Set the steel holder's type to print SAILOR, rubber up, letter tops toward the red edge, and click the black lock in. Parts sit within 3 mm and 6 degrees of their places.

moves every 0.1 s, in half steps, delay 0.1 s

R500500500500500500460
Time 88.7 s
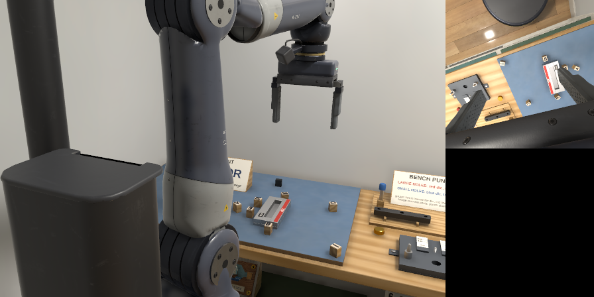C518 R547557462500600499410501543110e494500397

R501504504
R501508512500498500500
R501526536500492500500
R504548568500484500500
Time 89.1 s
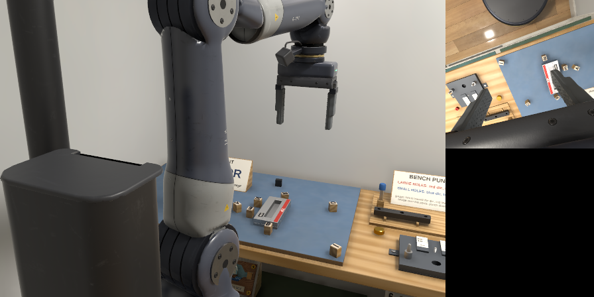C518 R547560466500600499408501540082e496500399

R506568596500480500500
R506578610501476502500
R505584616503474500500
R507586617502474499500
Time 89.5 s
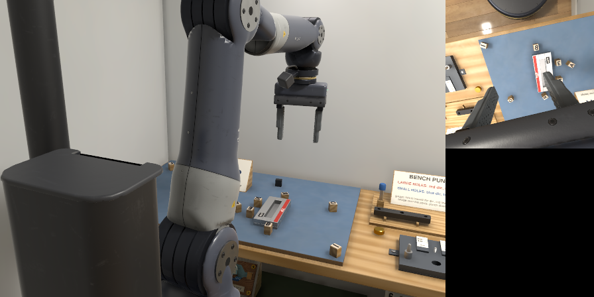C518 R548576489500600499403500524070e507503418

R505586619502474499500
R505584619503474500500
R507584615503474500500
R506584610503476500500
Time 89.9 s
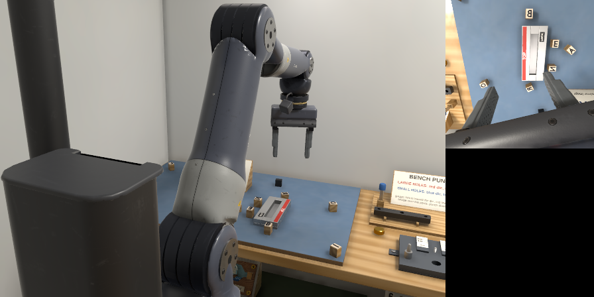C518 R550595515500600499400500504070e515515441

R505584594503480500500
R504584568502484499500
R502578538502490499500
R502568513
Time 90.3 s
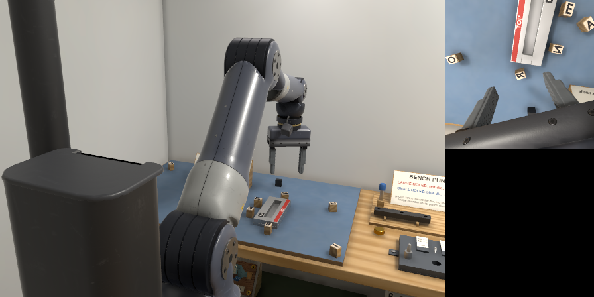C518 R550613531500600499400500492070e519528457

R503550500
R502528499
R500510497
hold
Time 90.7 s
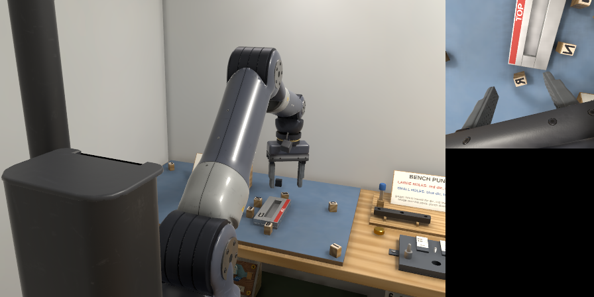C518 R550621531500600500400500492070e520530459

hold
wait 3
R499498496
hold
hold
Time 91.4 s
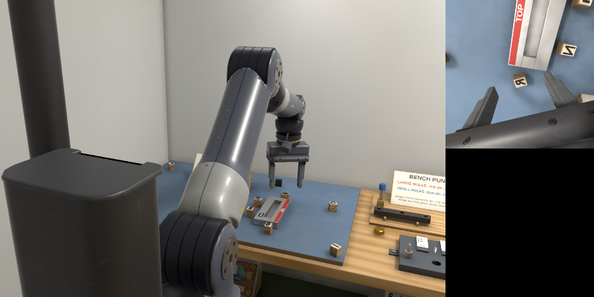C518 R550621531500600500400500492070e520530459

R502496499500500500460
R502496499500500500460
R500498500500500500460
R501500502500502500467
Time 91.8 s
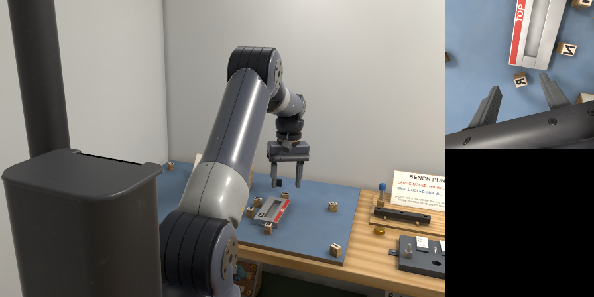C518 R551621531500600500400500492050e520530459

hold
hold
R499502498
R499512498
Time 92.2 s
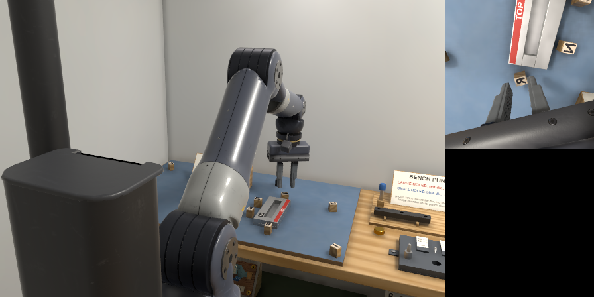C518 R551621531500600500400500493026e520531460

R500522497
R500528497
R500530497
R499522498
